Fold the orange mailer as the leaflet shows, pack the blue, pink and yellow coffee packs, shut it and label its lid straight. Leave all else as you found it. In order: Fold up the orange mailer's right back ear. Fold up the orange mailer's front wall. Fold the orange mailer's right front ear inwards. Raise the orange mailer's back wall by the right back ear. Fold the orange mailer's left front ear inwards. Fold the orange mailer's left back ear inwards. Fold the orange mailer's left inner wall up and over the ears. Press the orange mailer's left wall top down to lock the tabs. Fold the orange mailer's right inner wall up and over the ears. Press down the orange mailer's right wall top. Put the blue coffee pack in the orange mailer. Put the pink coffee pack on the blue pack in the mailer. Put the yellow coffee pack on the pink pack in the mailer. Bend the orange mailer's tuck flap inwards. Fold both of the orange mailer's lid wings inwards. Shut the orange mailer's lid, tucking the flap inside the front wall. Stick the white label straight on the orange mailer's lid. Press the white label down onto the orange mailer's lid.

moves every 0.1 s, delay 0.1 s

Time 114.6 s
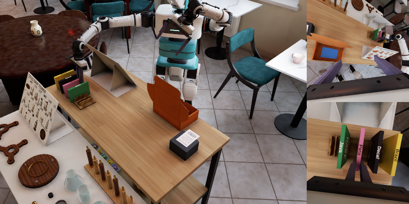C540 R376766615490599491434500575014e413692690 L520677577451587510423452542128e604651614

hold
hold
hold
R500474500
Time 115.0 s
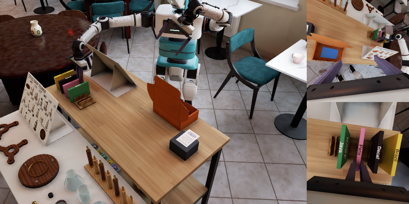C540 R376766615490599491433500575014e413692690 L520677577451587510423452542128e604651614

R500447500e501483504
R500434500
R500434500
R500436499
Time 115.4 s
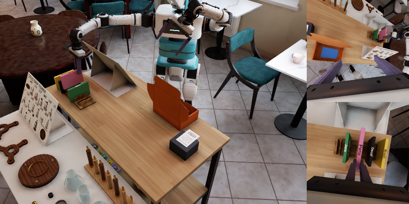C540 R376744615490599490433501575014e413687690 L520677577451587511423452542128e604652614

R500437499
R501437500
R504438499499500500500e510472485
R519445496497498498500e508475492
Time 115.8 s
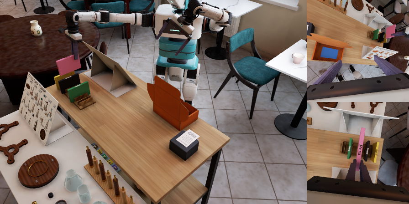C540 R376716615490599490433501575014e416678684 L520677577451587511423452542128e604651614

R536455493495497495500e504484500
R551472490492495492500e497497509
R561486488490494490500e493507516
R565493488490494489500e493510517
